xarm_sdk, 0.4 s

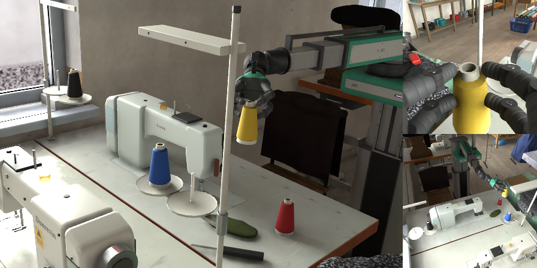R 929 87 371, 76 61 -23, 62 -78 0, 23, tips 18 -20 146, 18 19 146, -18 21 146, -18 -22 146. Camera 1787 816 735, -64 -67 -37, -73 68 4
arm.set_servo_cartesian([928.9, 87.2, 370.9, -179.1, -76.9, 37.7])
arm.set_gripper_position(156)
arm.move_thumb(18.3, -19.8, 145.9)
arm.move_index(18.4, 19.3, 146.3)
arm.move_middle(-18.4, 21.1, 146.2)
arm.move_ring(-18.4, -21.6, 146.0)

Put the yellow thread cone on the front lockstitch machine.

arm.set_servo_cartesian([1026.5, 104.0, 369.6, -180.2, -76.6, 29.9])
arm.set_gripper_position(57)
arm.move_thumb(18.4, -9.7, 142.4)
arm.move_index(18.4, 2.4, 139.4)
arm.move_middle(-18.4, 9.1, 143.2)
arm.move_ring(-18.4, -4.6, 140.0)
